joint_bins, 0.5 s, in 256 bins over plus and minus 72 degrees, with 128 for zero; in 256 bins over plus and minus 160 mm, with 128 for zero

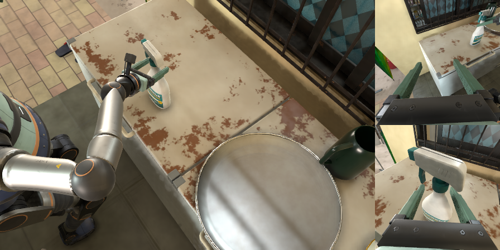R joints -58 130 53 118 -149 33 86, 572 -141 182, 82 37 -43, 41 -91 -1, 64. L joints 2 52 76 138 -74 103 5, 292 362 291, 83 -35 -42, -40 -91 -4, 80. Torso joints 260. Camera 256 -727 981, 29 38 -88, 80 -60 0

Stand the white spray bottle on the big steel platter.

133 125 121 123 135 109 115 193 128 128 128 128 128 128 128 255 128
